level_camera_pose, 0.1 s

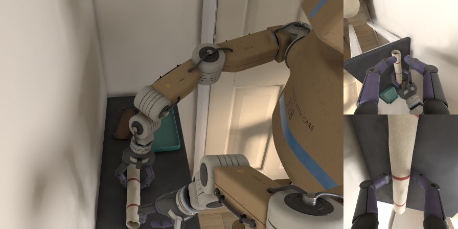R -119 805 669, -20 98 -8, 98 20 7, 33, tips 0 -24 146, 0 26 147. L -54 700 468, -57 79 21, -82 -57 -6, 16, tips 0 16 146, 0 -16 147. Base. Camera 828, 0 62 78, 100 0 0
R470701417480598492598520507033t500500500i500500500 L486675367443579521418443494016t500500500i500500500 B500500500

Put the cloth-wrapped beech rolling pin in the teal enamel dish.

R471699417480598492598520507018t500528488i500459480 Lt500501500i500499500
